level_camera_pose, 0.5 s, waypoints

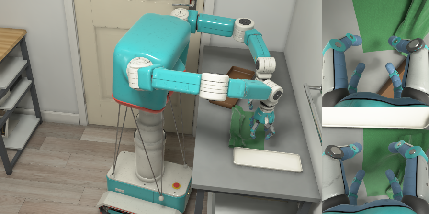R 439 1048 1222, -1 100 0, -61 -1 79, 63, tips 0 -38 123, 38 0 123, 0 38 123, -38 0 123. L 464 1046 1416, 0 100 1, -79 1 -61, 62, tips 0 38 123, 38 0 123, 0 -38 123, -38 0 123. Base. Camera 1114, 1 60 80, 100 -2 0
R610762556499600500439499579063t500500500i500500500m500500500r500500500 L616762604500600501421501439062t500500500i500500500m500500500r500500500 B500500500

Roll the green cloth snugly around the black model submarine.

R608772556500600499439500579063i501500499 L616772602499600500421499439062i501500500m500499500
